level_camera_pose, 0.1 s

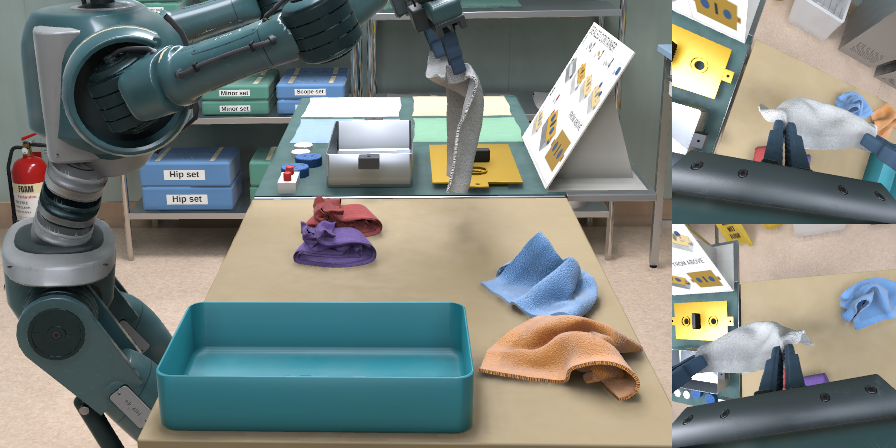R 182 275 1606, 31 93 21, 17 16 -97, 5. L 168 276 1752, 36 92 -14, 5 -16 -99, 5. Base. Camera 576, -1 32 95, 100 3 0
R546569652531593521517516403005 L542569688536592486505484401005 B500500500

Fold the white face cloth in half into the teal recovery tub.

R546569652531593521517516403007 L542569688536592486505484401007
